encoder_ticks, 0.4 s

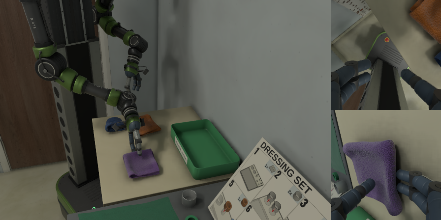R joints -44 -1 71 -88 -65 -72, 504 -61 853, 59 -25 -77, -71 30 -64, 33, tips 0 -25 145, 12 24 146, -12 24 146. L joints 1 -52 133 39 -69 103, 172 158 936, -1 0 -100, 42 -91 0, 46, tips 0 32 146, 12 -31 146, -12 -31 147. Torso joints 767. Base. Camera 1216 -578 1564, -63 59 -50, 67 74 2
1544,2035,2854,1050,1304,1225,33,0,-25,145,12,24,146,-12,24,146,2062,1462,3565,2494,1265,3224,46,0,32,146,12,-31,146,-12,-31,147,767,0,0,2048

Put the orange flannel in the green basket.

1639,1983,3083,1372,1349,892,32,0,-25,145,12,24,146,-12,24,146,2060,1462,3565,2493,1266,3226,47,0,32,146,12,-31,146,-12,-31,147,767,0,0,2048
